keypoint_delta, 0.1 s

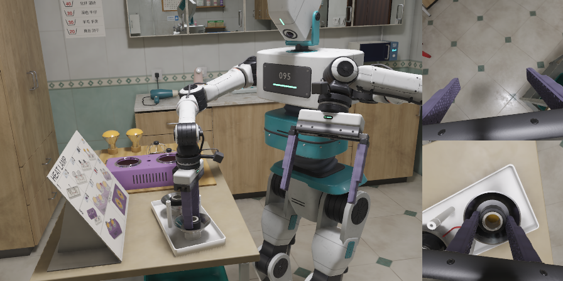R -78 565 1035, 0 100 1, -27 1 -96, 51. L 204 356 754, -27 86 -43, -85 0 53, 128. Base. Camera 625, -1 30 95, 100 4 0

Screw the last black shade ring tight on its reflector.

R500500501521500475479499521 L500500500 B500500500
